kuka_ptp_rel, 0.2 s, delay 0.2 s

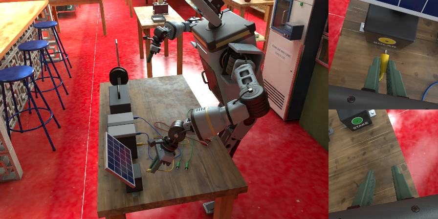R joints 133 101 -116 132 -112 72 -136, 378 -457 169, 42 -6 -90, -15 -99 -1, 30. L joints 118 81 -122 97 75 -37 25, 511 526 77, 52 0 -85, 0 -100 0, 12. Torso joints 464. Base. Camera 610 1381 903, -15 -84 -53, -98 19 -3

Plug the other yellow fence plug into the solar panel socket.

R: PTP_REL {A1 -0.17, A2 -0.04, A3 -0.23, A4 -0.04, A5 -0.17, A6 -0.17, A7 0.07}
L: PTP_REL {A1 -3.45, A2 -1.04, A3 3.31, A4 -1.71, A5 0.60, A6 0.35, A7 -0.70}
L: GRIP(0.0)
SET_torso({t1 1.0})
